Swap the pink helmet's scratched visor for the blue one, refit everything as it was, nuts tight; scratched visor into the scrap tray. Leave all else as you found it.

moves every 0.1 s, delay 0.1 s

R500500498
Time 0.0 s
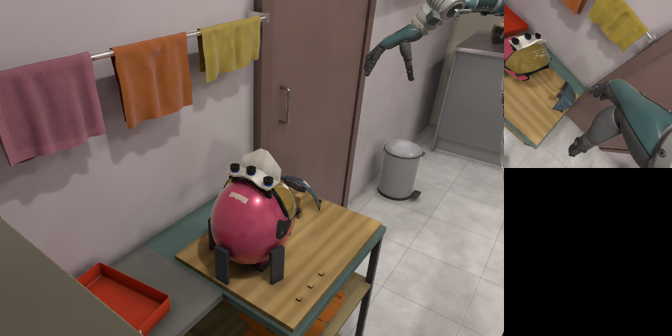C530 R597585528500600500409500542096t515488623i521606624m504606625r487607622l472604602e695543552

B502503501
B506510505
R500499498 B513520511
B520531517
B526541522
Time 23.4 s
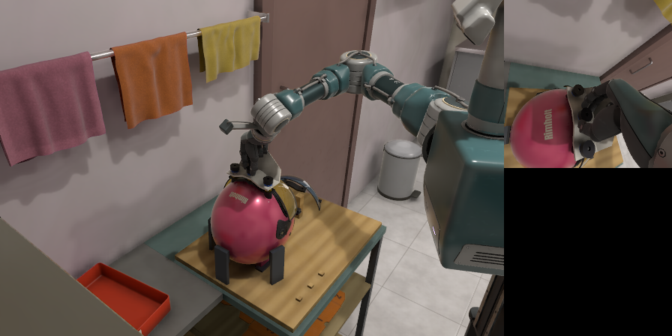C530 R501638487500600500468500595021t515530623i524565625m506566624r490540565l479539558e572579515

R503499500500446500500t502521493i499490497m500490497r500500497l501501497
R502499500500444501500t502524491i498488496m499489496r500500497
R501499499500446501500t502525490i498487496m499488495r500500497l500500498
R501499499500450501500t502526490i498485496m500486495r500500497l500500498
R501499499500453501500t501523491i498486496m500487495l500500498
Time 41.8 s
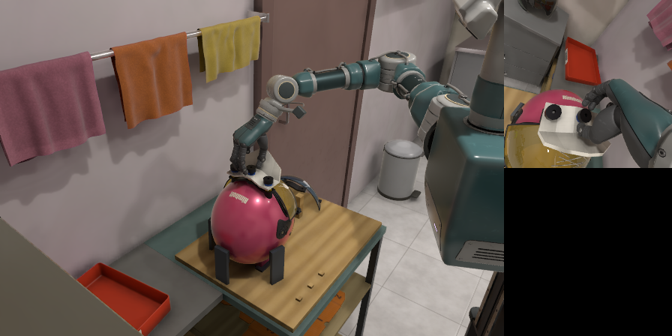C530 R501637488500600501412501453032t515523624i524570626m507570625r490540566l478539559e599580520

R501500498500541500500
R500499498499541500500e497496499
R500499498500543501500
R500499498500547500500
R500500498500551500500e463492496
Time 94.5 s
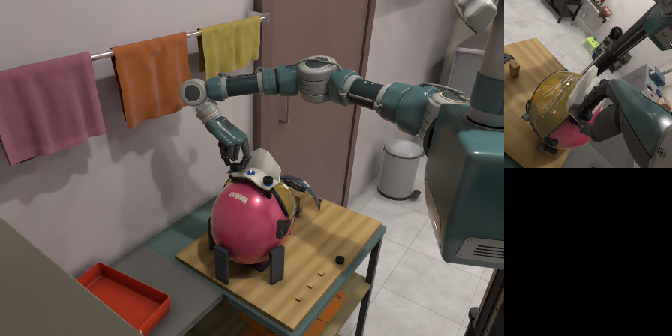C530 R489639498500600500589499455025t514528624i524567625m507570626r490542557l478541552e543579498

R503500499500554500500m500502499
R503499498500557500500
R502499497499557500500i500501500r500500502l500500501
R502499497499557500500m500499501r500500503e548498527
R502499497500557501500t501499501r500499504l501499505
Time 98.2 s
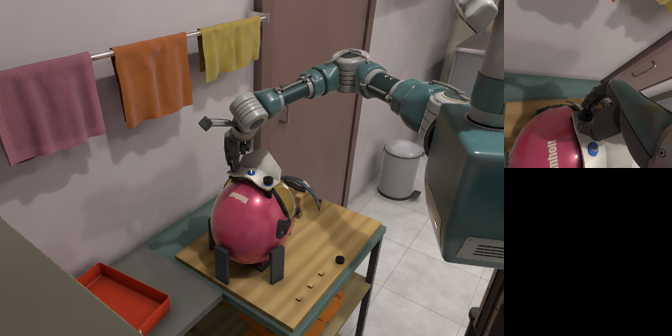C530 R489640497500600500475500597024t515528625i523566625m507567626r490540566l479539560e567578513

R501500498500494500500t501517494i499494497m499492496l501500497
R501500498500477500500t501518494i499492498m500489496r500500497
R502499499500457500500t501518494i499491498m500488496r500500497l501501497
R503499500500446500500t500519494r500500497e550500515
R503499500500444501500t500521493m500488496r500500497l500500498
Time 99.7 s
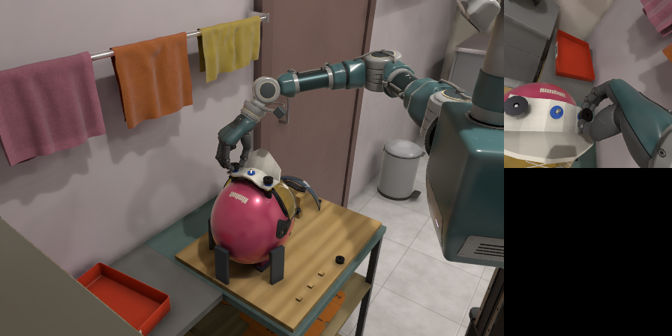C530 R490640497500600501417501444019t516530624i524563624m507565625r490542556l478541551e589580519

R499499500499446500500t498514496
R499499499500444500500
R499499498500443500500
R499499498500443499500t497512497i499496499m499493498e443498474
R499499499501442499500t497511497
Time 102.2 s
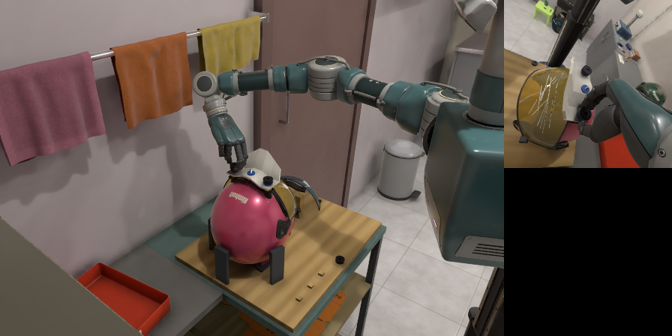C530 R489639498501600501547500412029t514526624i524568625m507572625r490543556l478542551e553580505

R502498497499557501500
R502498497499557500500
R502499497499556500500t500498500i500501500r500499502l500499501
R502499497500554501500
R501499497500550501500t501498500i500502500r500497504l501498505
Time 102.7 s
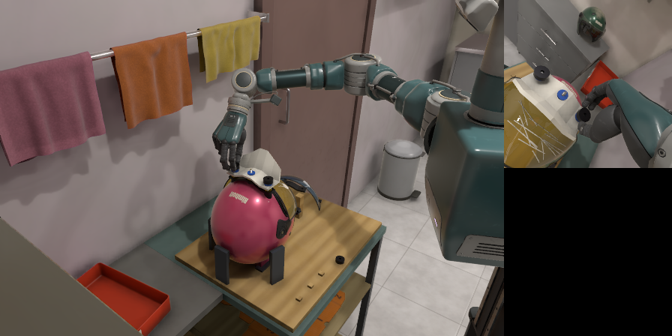C530 R490639497501600500451501413029t514526624i523568625m507571625r490543556l478542551e578581517

R501499497500544501500r500499505l500499504
R501500497500540501500r500499504l500499503
R501500497500539500500l500500502
R501499497499538500500t500499500i500501500r500500502
R501499498499538500500r500500502l501500502
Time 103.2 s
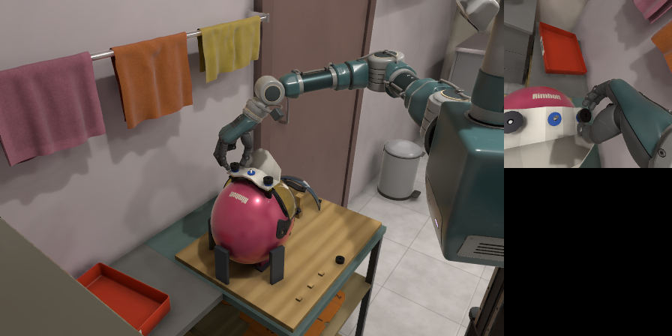C530 R490640497501600501404501473031t515524624i523570625m507571625r490540562l478539556e592580519

R501500498500540500500r500500502
R500500498500544500500r500500502l500500502
R499499498500548501500r500500502l500500502
R499499498500552500500
R499499499500556500500
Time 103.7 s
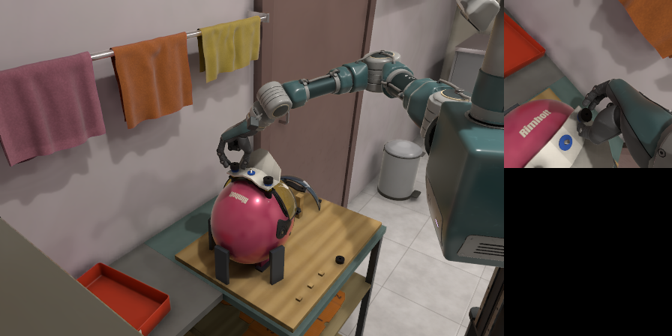C530 R490639497500600499411501545033t515523624i523570625m507571625r490541565l478539559e587580519

R499499499500557499500
R500499498500551499500
R501499498501531499500
hold
hold
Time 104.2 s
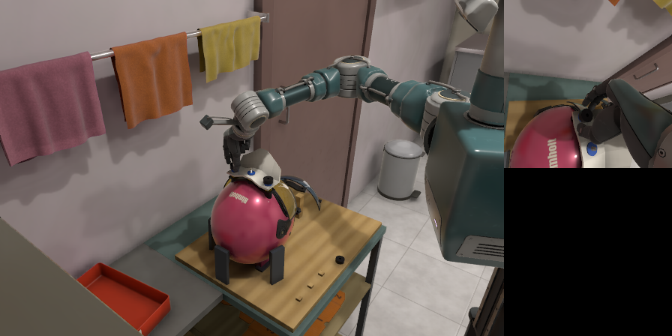C530 R489639496500600500474500597033t515523624i523570625m507571625r490541566l478539559e567582513

hold
R501500498500500500500
R500500498m500499500
R500501498t500504500i500497500m500495500
R501502499500499500500
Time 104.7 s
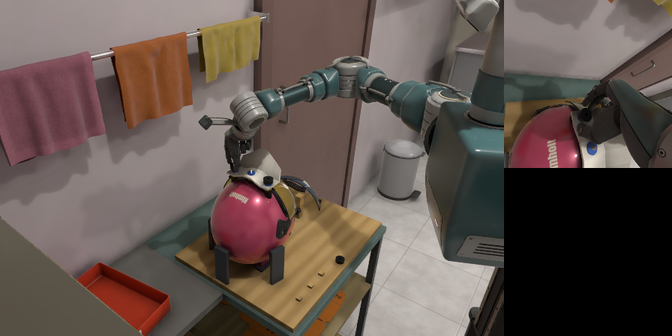C530 R489639497500600500476500597032t515523624i523570625m506570625r490541566l478539559e567582513

R501502499i500497500m500498500
R501501498500498500500t500503501i500497501m500501500
R501500498500498500500t500499500i500501500m500499499
R501499498500497500500t501511497i500496499m499493498r500500499l501500499
R501499499500483500500t502523491i499490496m499486495r500500497l501500497
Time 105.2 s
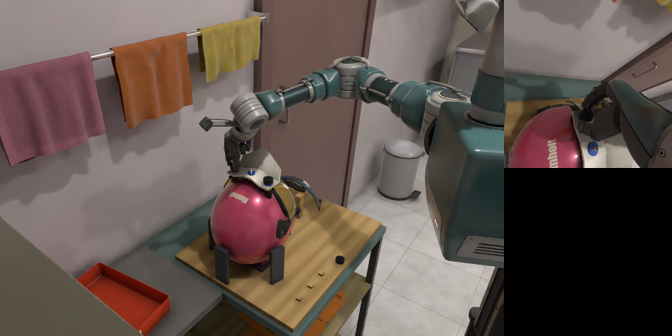C530 R489640497500600500473500596025t515528624i523567626m507568625r490541566l478539559e567582513

R501499499500462500500t504532487i498485495m499482493
R503499500500448500500t503530487r500500497l500500497
R503499500500444501500m500482493r500500497
R502499499500447501500t500527489m500484494r500500497l501501498e540495509
R501499499500452501500t498523491i499490497m500486495r500500497l501501498
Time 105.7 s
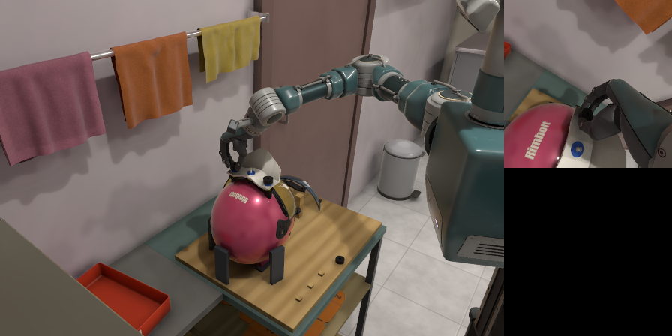C530 R490640497501600500421501561017t518532623i523563624m506565625r490540562l479540556e583582518

R501499499500455501500t497518493i499493498m500488495r500500497l500501498
R501499500500458501500t497515495i500495499m500490496l500500498
R501499500500460501500t497512496i500497499m500491497r500501498l500500498
R500499500500461501500t496510497m500493497l500501498
R500499500500460501500t496509498i500498500r499501499
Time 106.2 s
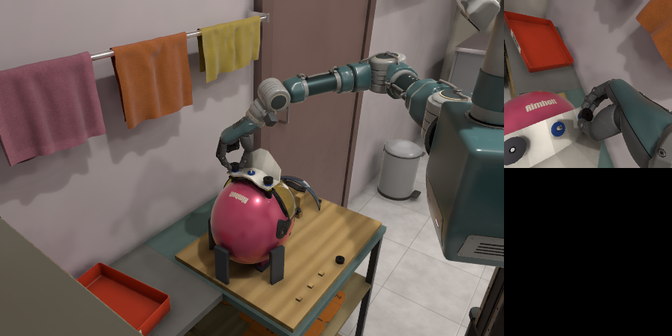C530 R490640497501600500401501487018t517531623i524563624m506565625r490541558l479540552e593581519

R500499500500459500500t496510497r499501499
R500499500501456500500t497513496m500492497
R499499500501451500500t497512496i499498499r500501499
R499499500500445500500m500492497r500501499
R499499499500443500500
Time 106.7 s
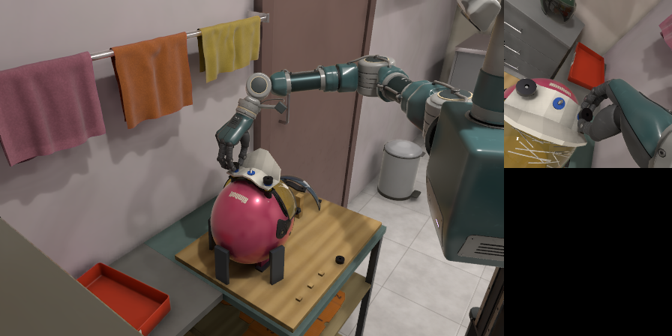C530 R490640497500600501437501423019t516531624i524563625m506565625r490542556l478542551e583583518

R499499498500442500500t496513496i499496499m500491497
R500499498501442500500t496515495i499495499m500490496e443500475
R500499499501442499500t496516495i499494499m500489496
R500499500502443499500t497515495
R500499499502443499500t498514496i499495499e457494471
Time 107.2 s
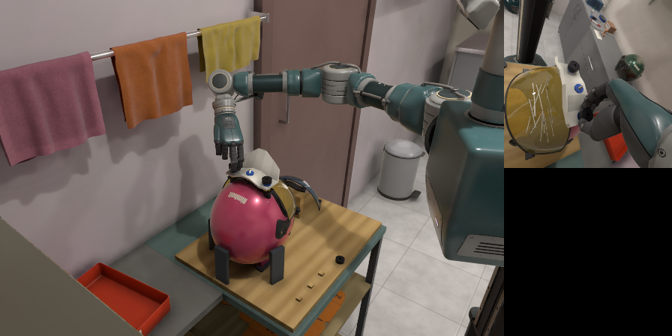C530 R489640497499600500532500405019t515532623i523564625m506566625r490543556l478542551e557585508

R500499499502443499500t498512496m500489496e466482474
R501499500502453499500t498511497i500496499m500490497
R501499500501474499500t498510497i500497499
R501499500501491499500t498509497i500498499m499491496
Rt498508498i499499500m499492497e496493497
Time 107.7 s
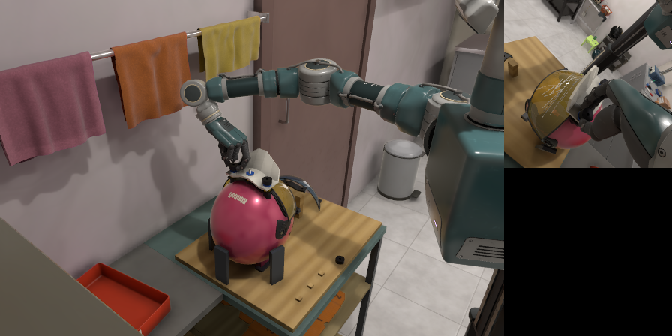C530 R489640497500600499591500458019t514531624i524563625m507567626r490543556l478542551e544580498

R501499499m500491497
Rt499510497i499497499m500489496
hold
Rt500505498i500499499m500494498
R501498499501501500500t500501500i500500501m500499500
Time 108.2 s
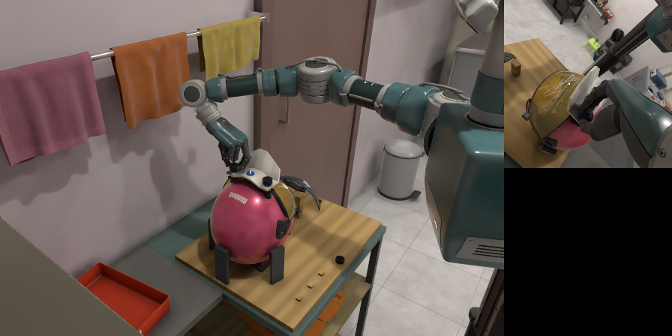C530 R489640498500600499591499459019t514531624i523563624m506567625r490543556l478542551e543579498

R501497499501502500500t500499500i500501500m500501500
R501497499501503500500t500498500i500502500m500501500
R501498498500513500500t500498500i500502500m500501500
R502498498500532500500t500497500i500503500m500502499e510501509
R503499498500549500500t500497500i500503500m500503499
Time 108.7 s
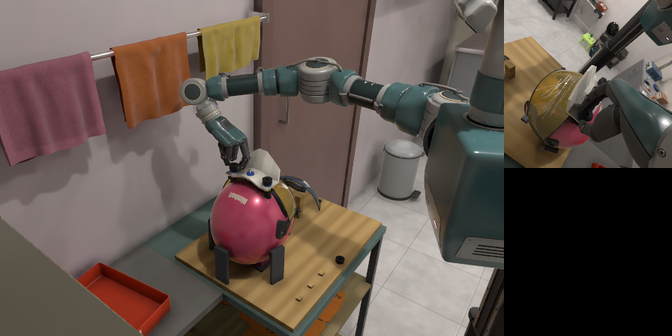C530 R489639497500600500585500448025t514529624i524567625m507570626r490543556l478542551e544579498

R503499499500556500500e531502524
R503500498499557500500m499500500
R502499498499557500500t500498500m500498500r500499502l500499501
R502499497499557501500r500498503l501498502
R502499497500557501500t501498500r500498506l501498505
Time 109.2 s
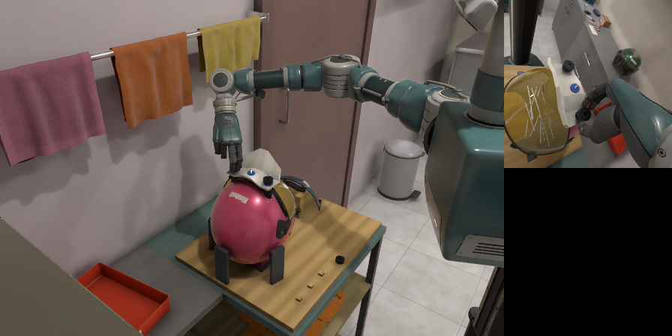C530 R489640498501600500505500400030t514525624i524569625m506571625r490542557l478541552e561580510

R503498497500556501500t501498501i500501500
R502499497499555500500
R501499497499551501500r500500502l500500502
R501499497500546501500r500500502
R501499498500541501500r500500502l500500502
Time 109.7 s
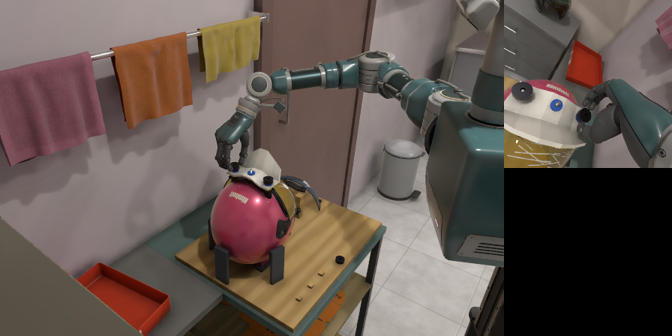C530 R490639497501600500422501438033t514523624i524570625m507571625r490540563l479539557e585580518

R501499498499539500500r500500502l500500502
R501499497499538500500r500500502
R501500497500538500500
R501500498500540500500
R500499498500543500500e489497498
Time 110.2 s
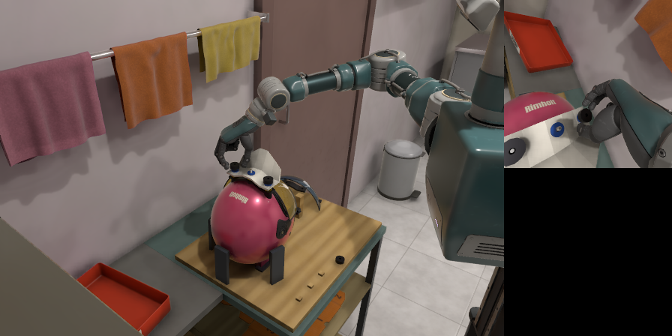C530 R490639497501600500400501502033t514523625i524570625m507571625r490540566l478539559e592579519

R499499498500547500500
R499499498500551500500
R499500499500555500500
R500499499500557500500
R500499499500555500500
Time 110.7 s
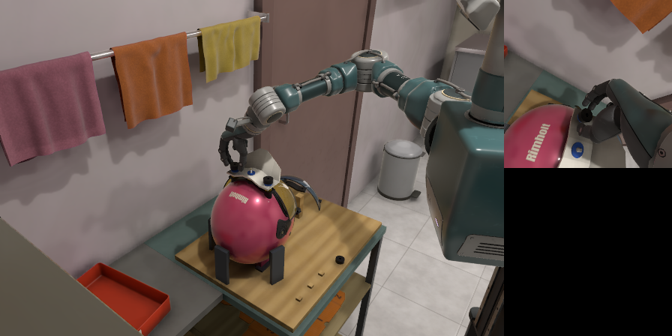C530 R489639497500600499437500578033t514523625i524570625m507571625r490540566l478539559e580579517

R501500498501537499500
R501499498501516499500
hold
hold
hold
